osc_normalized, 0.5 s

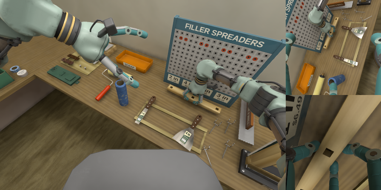R 592 -292 34, 1 0 -100, -82 57 0, 42, tips 0 -36 147, 21 14 144, -21 14 145. L 424 38 440, 22 -71 -67, -97 -20 -10, 142, tips 0 82 147, 71 -41 147, -71 -41 147. Base. Head 0 52. Camera 103 0 691, 62 0 -79, 0 -100 0

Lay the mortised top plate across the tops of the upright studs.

[-0.285, -0.156, 0.577, -0.001, 0.009, 0.115, 0.67, 0.000, -0.008, 0.001, -0.047, 0.019, -0.009, 0.048, 0.025, -0.010, -0.002, -0.001, 0.001, 0.000, 0.000, 0.000, -1.00, 0.000, 0.000, 0.000, 0.000, 0.000, 0.000, 0.000, 0.000, 0.000, 0.000, 0.000, 0.000, 0.000, 0.000]
